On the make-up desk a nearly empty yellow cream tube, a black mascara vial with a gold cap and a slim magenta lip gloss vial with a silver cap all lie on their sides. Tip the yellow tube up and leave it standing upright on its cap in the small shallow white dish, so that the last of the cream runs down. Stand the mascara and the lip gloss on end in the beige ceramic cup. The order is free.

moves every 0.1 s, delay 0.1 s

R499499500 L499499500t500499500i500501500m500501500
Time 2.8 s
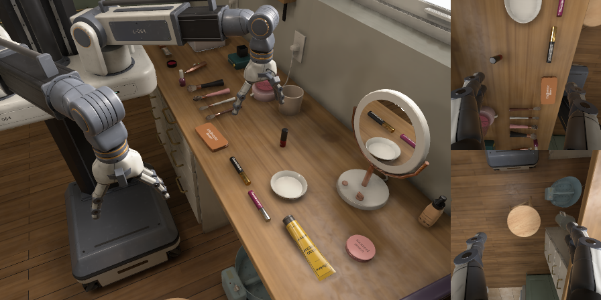C544 R446638353500600500591500541126t500425646i512574647m488574647e427580369 L522639442500600500409500459126t500575645i512426647m488426647e498581451

L499502494t500491500i500509500m500509500
L500507485t500488500i500512500m500512500
L500512475501500500500t500489500i500511500m500511500
L501516466502500500500t500492500i500511500m500511500
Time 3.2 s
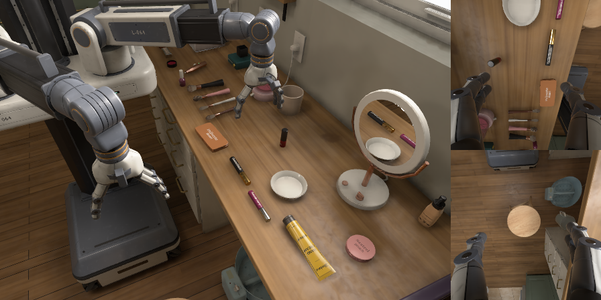C544 R446638353500600500591500541126t500425646i512574647m488574647e427581369 L522641438500600500409500459112t500565646i512436647m488436647e498582449

L501520459502500500500t500493500i500511500m500511500
L502523454502500500500t500494500i500511500m500511500
R499498501 L501525451502500500500t500494500i500511500m500511500
L502526449502500500500t500494500i500511500m500511500
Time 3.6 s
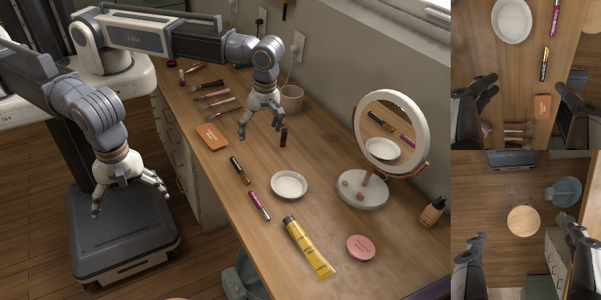C544 R446638353500600500591500541126t500425646i512574647m488574647e427581369 L523650421500600504409501459091t500557646i512449647m488449647e500589434

L501527449502500501500t500493500i500511500m500511500
L502527449502500501500t500492500i500511500m500511500
L502526449502500500500t500491500i500512500m500512500
L502525450t500491500i500512500m500512500
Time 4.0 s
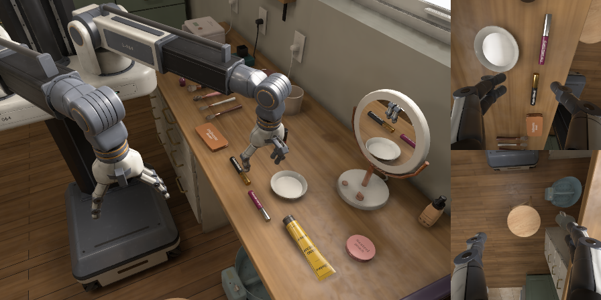C544 R446638353500600500591500541126t500425646i512574647m488574647e427580369 L524662400498600508409501459070t500549646i512462647m488462647e504599414

L501524454501500500500t500491500i500512500m500512500
L501522458501500500500t500491500i500506500m500506500
L501518465501500500500t500489500i500506500m500506500
L501514473t500488500
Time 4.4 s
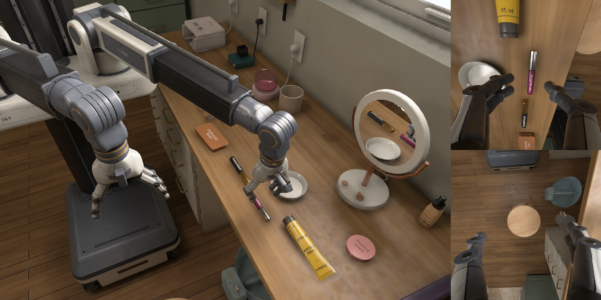C544 R446638353500600500591500541126t500425646i512574647m488574647e427580369 L524672381498599510409502459047t500538646i512473647m488473647e507608395

L500508483500500500500t500498499i500502499m500502499
L499504492t500491497i500508498m500508498
L499500497t500495500i500501500m500501500
Lt500491498i500505499m500505499
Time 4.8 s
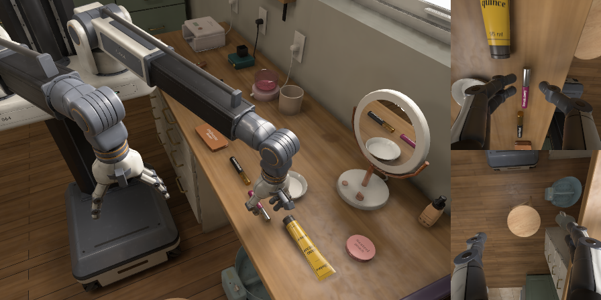C544 R446638353500600500591500541126t500425646i512574647m488574647e427580369 L525676375498599511409502459032t500528645i512479646m488479646e508612387

Lt500486496i500509497m500509497
Lt500500501i500497501m500497501
Lt500504502
Li500493502m500493502
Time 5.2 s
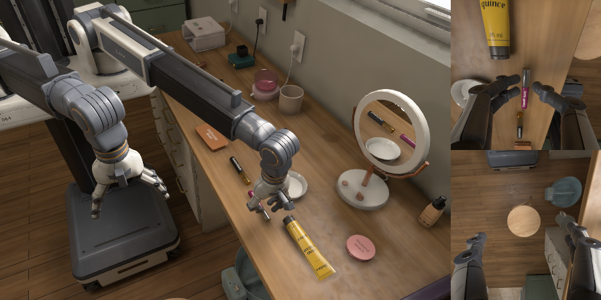C544 R446638353500600500591500541126t500425646i512574647m488574647e427580369 L525676375498599510409502459021t500520644i512481645m488481645e508612386

L499498501
L499497502
L498496502
hold
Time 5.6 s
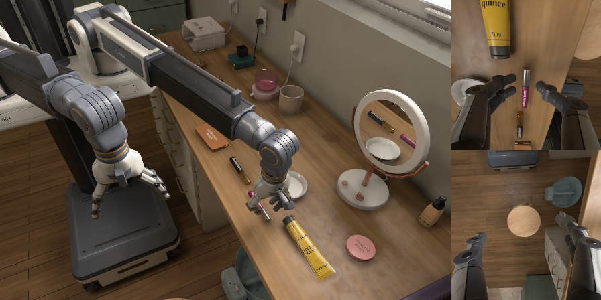C544 R446638353500600500591500541126t500425646i512574647m488574647e427580369 L525676375498599510409502459031t500525645i512477647m488477647e508612387

hold
hold
L500508499
L500516499
L499519499
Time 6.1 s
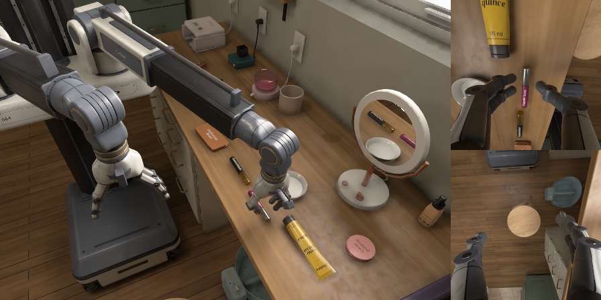C544 R446638353500600500591500541126t500425646i512574647m488574647e427580369 L525678375498599510409502459031t500525645i512477647m488477647e508614386

L499515500
L499510500499501500500
L499504501
L499500501
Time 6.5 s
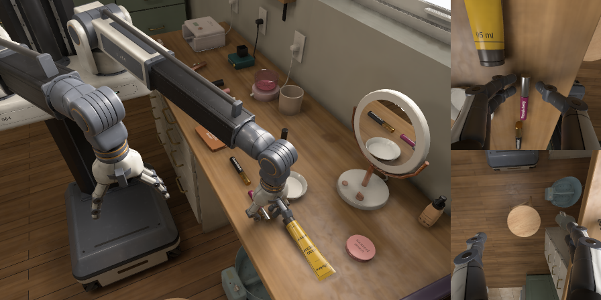C544 R446638353500600500591500541126t500425646i512574647m488574647e427580369 L524684375498599510409502459031t500525645i512477647m488477647e508618386

hold
hold
L499499500
L499500500
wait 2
Lt500495500i500505500m500505500
hold
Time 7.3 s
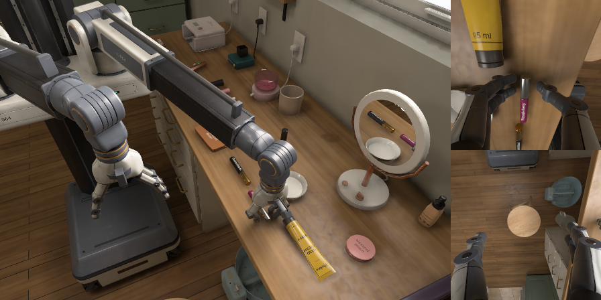C544 R446638353500600500591500541126t500425646i512574647m488574647e427580369 L524684375498600510409502460031t500525645i512477646m488477647e508619387

Lt500495500m500505500
Lt500495500i500505500m500505500
Lt500495500i500505500m500505500
Lt500495500m500505500
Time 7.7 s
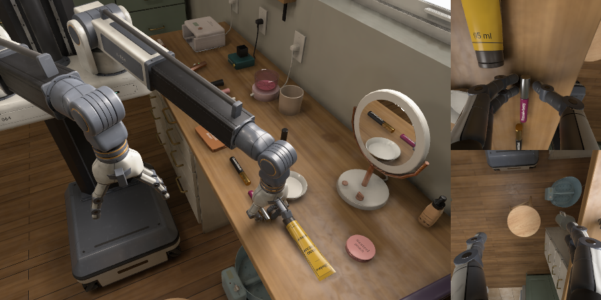C544 R446638353500600500591500541126t500425646i512574647m488574647e427580369 L524684375498600510409502460021t500519645i512481646m488482647e508619387

Lt500495500i500505500m500505500
Lt500500501i500505500m500501500
L499500501t500501500i500505500
Lt500496498i500502499m500504498
